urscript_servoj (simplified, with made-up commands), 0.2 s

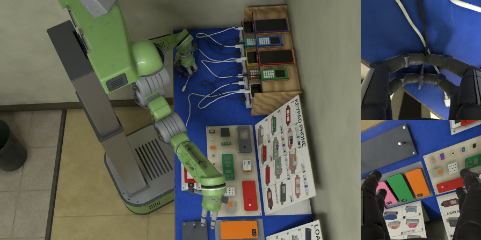R joints 88 -19 80 54 65 -153 -68, 98 -601 1006, 0 0 -100, 70 71 0, 126, tips 18 -74 147, 18 74 147, -18 74 147, -18 -74 147. L joints -17 -29 36 87 142 115 -90, 355 114 798, 0 0 -100, 37 -93 1, 0, tips 18 13 129, 18 -1 129, -18 -10 130, -18 11 130. Torso joints 785. Base. Camera -124 -968 2527, 17 44 -88, 88 -47 -6
right: servoj([1.5284, -0.3316, 1.4003, 0.9391, 1.1303, -2.6770, -1.1904])
right: rq_move(0)
right: set_thumb([0.018, -0.074, 0.147])
right: set_index([0.018, 0.074, 0.147])
right: set_middle([-0.018, 0.074, 0.147])
right: set_ring([-0.018, -0.074, 0.147])
left: servoj([-0.2880, -0.4984, 0.6331, 1.5140, 2.4761, 2.0148, -1.5732])
left: rq_move(255)
left: set_thumb([0.018, 0.013, 0.129])
left: set_index([0.018, -0.001, 0.129])
left: set_middle([-0.018, -0.010, 0.130])
left: set_ring([-0.018, 0.011, 0.130])
set_torso([0.785])
set_base([0.000, 0.000, 0.0000])

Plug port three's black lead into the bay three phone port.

right: servoj([1.5288, -0.3303, 1.3995, 0.9382, 1.1304, -2.6769, -1.1908])
left: servoj([-0.2869, -0.5217, 0.6768, 1.5351, 2.4367, 2.0858, -1.6103])
left: set_thumb([0.018, 0.007, 0.127])
left: set_index([0.018, 0.006, 0.124])
left: set_middle([-0.018, 0.001, 0.125])
left: set_ring([-0.018, 0.000, 0.125])
set_base([0.000, 0.000, 0.0001])
